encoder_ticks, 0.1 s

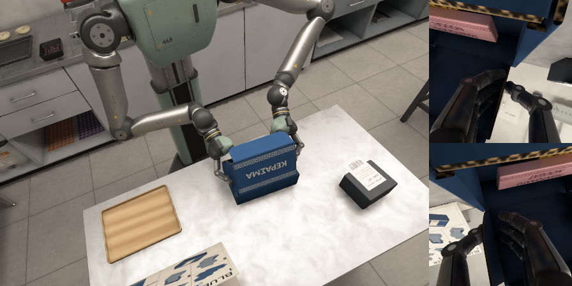R joints 9 19 -66 114 71 -42 -83, 535 -65 116, 92 -1 -39, 8 98 17, 20, tips 0 -32 145, 23 6 147, 0 6 147, -23 5 147. L joints 61 53 -113 114 33 -32 -15, 581 119 117, 83 -42 -37, 37 91 -20, 0, tips 0 16 143, 23 -1 144, 0 -1 144, -23 -4 144. Torso joints 834. Base. Camera 896 -281 867, -56 24 -80, 52 85 -11
2155,2263,1292,3339,2853,1575,1104,20,0,-32,145,23,6,147,0,6,147,-23,5,147,2740,2655,758,3347,2425,1680,1882,0,0,16,143,23,-1,144,0,-1,144,-23,-4,144,834,0,0,2048

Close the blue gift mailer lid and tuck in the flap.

2150,2267,1279,3324,2853,1619,1119,0,0,-11,138,23,-2,142,0,-2,142,-23,-5,142,2712,2643,753,3330,2494,1706,1836,0,0,5,138,23,3,142,0,4,142,-23,3,141,834,0,0,2048
